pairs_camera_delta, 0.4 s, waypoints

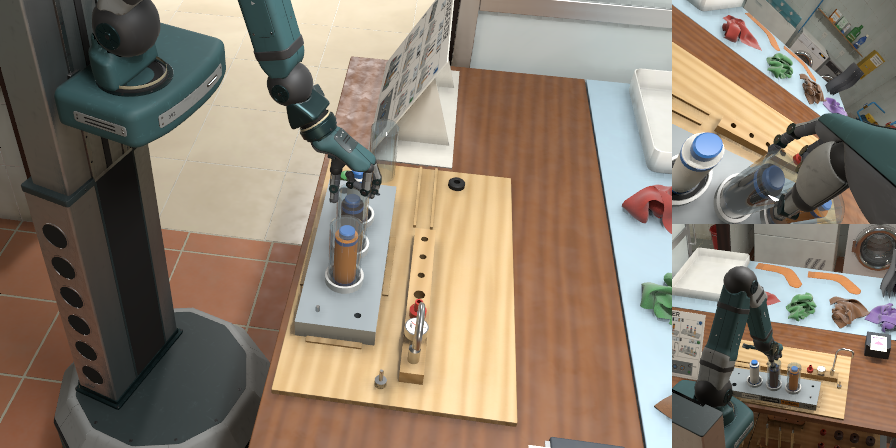R 29 -53 1449, -2 75 66, 91 29 -29, 24, tips -4 21 125, 35 74 126, 6 44 70. Base. Camera 1096, 3 -75 -66

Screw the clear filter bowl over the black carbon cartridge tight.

position x=+0 y=+0 z=-1 rotation rx=-0.2 ry=-0.6 rz=+0.1 grip=-8 thumb thumb_x=+21 thumb_y=+13 thumb_z=-3 index index_x=-15 index_y=-12 index_z=-3 middle middle_x=+0 middle_y=+0 middle_z=+0 | base forward=+0 left=+0 turn_left=+0.1
